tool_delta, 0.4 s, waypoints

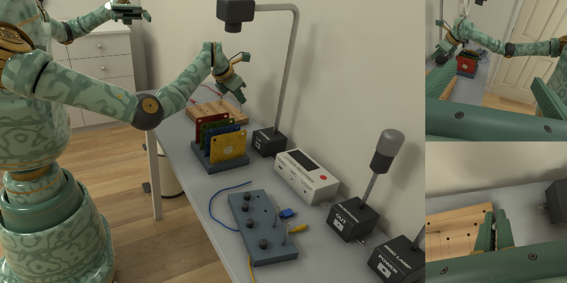R 117 437 930, 52 81 28, 49 -1 -87, 5. L -284 230 1144, 44 7 -90, -89 -7 -44, 110. Base. Camera 558, 2 55 83, 100 -4 0

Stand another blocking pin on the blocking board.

R496443529507482489495 L500500500 B500500500
